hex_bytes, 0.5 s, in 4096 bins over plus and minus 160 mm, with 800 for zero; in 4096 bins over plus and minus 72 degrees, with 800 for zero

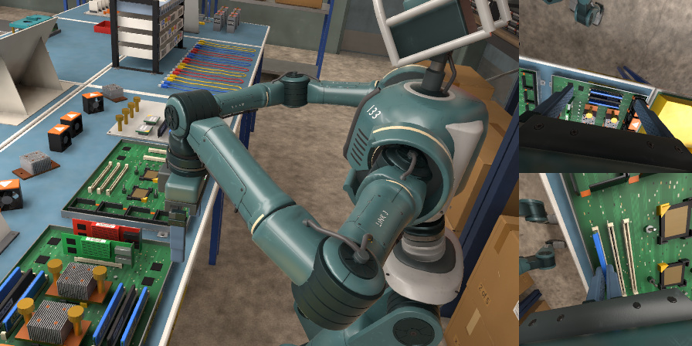R -108 645 1020, -1 100 -1, -100 -1 9, 6. L -65 459 578, 0 100 0, -9 0 -100, 110. Base. Camera 679, 6 50 86, 99 -12 0

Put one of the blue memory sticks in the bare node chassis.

7FF7FF6E7800800800FF2800800800800800800000800800800
